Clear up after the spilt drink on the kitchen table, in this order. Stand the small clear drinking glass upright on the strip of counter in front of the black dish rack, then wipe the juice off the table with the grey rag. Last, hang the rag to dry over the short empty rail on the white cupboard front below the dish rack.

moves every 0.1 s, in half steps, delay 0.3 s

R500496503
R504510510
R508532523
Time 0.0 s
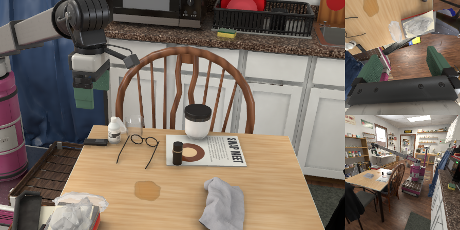C527 R460605467500600500481500402094e447563486

R511558531500506500500
R511574531500516500500
R511576531500526500500
R511570537500534500500
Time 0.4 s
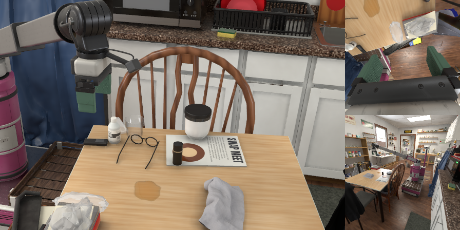C527 R461610469500600500480500402094e447566488

R510558547500538500500
R510552555500540500500
R511546562500538500500
R510540566500538500500
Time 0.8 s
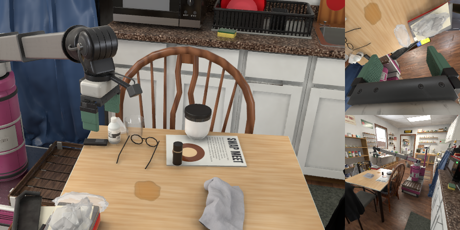C527 R463626476500600500461500408094e449581494

R510536569500538500500
R508534571500538500500
R510532572500538500500
R510530572500538500500
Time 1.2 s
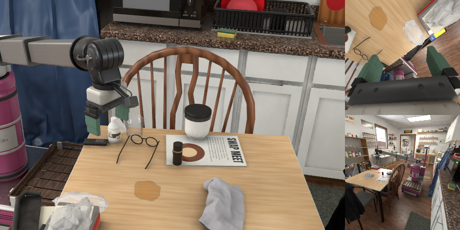C527 R465635489500600500437500422094e450591506

R507528572500538500500
R508526574500538500500
R510524575500538500500
R508522574500538500500
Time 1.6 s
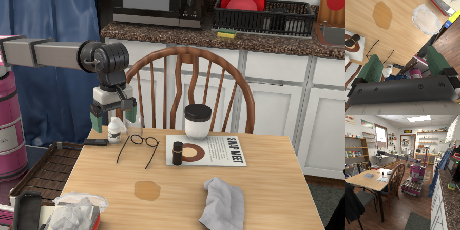C527 R467643503500600500418500442094e451598520

R507522575500538500500
R508522576500538500500
R508522576500538500500
R508522576501538499500
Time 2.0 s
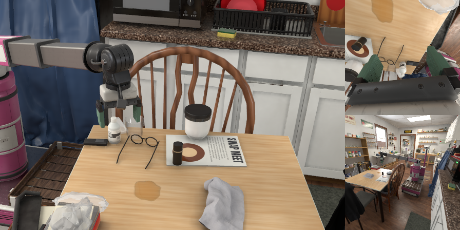C527 R468648518500600500406500466094e452603534

R507522575501538499500
R507520575500538500500
R508520576500538500500
R507520575500538500500
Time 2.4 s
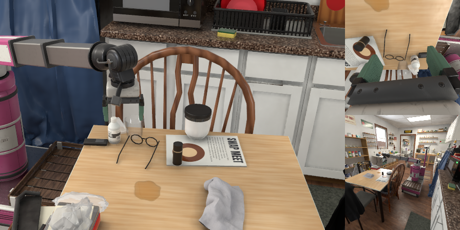C527 R470653534500600500400500493094e452608549

R506520576500538500500
R506520576500538500500
R506520576501538499500
R507520575501538499500
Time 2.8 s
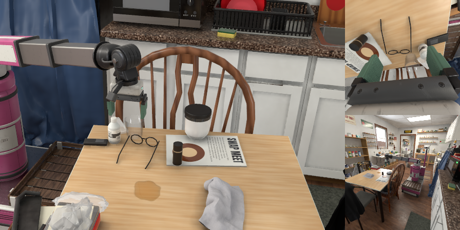C527 R471658549500600500402500521094e453612564

R507520575500538500500
R507522575501538501500
R506528576501534501500
R504536581500524500500
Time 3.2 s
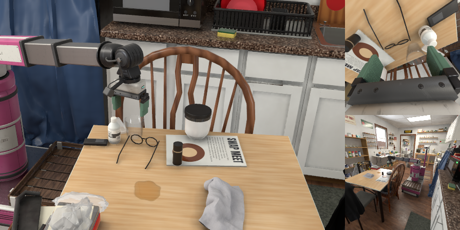C527 R472662565500600500412500547094e453617578

R503540571500514500500
R503538551
R503526528
R501512513
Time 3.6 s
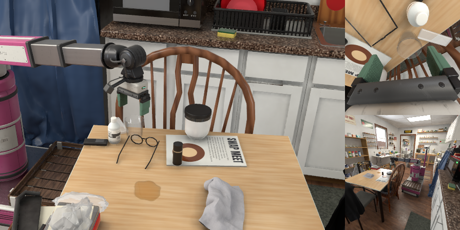C527 R473669581500600500423500564094e453622593

hold
hold
hold
hold
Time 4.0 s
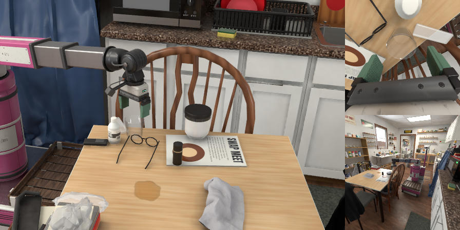C527 R473674586500600500424500565094e453628600

hold
R501496501
hold
hold
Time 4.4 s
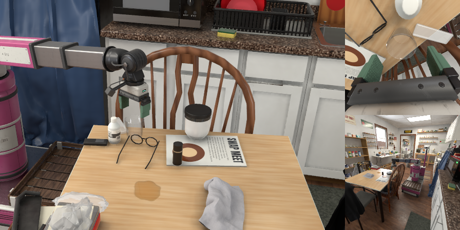C527 R474674586500600500424500565094e453628600

hold
R500514500
R500532500
R500540500500502500500
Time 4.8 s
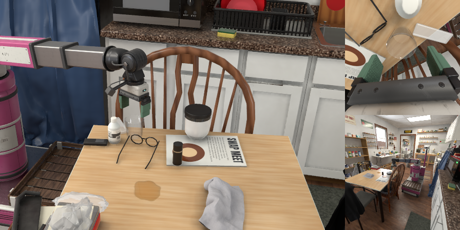C527 R474673586500600500424500565094e453627600

R501540499
R501540499
R499540499
R500536500499500499500
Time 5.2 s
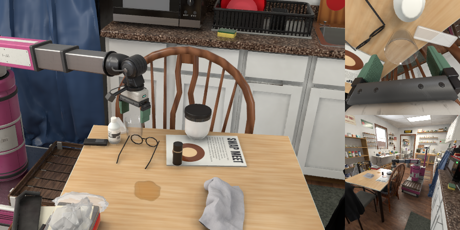C527 R474680586500600500425500566094e453632600

R500534500
R500520500
hold
hold
